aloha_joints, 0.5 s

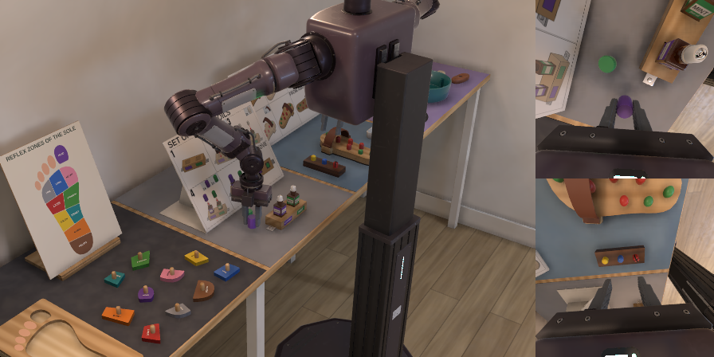R joints 87 79 -122 129 -52 -10 36, 284 -235 152, -3 26 -97, -99 -10 0, 46. L joints 61 66 -122 123 -41 -38 67, 214 242 47, 0 0 -100, -91 -41 0, 26. Torso joints 922. Base. Camera -953 1505 1196, 57 -65 -50, -75 -66 0
[1.067, 1.148, -2.121, 2.152, -0.714, -0.671, 1.169, 0.24, 1.512, 1.380, -2.129, 2.259, -0.911, -0.180, 0.632, 0.42, 0.922, 0.000, 0.000, 0.000]

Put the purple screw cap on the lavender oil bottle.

[1.272, 1.043, -1.958, 2.251, -1.181, -0.502, 1.836, 0.19, 1.513, 1.383, -2.129, 2.262, -0.912, -0.181, 0.632, 0.42, 0.922, 0.000, 0.000, 0.000]
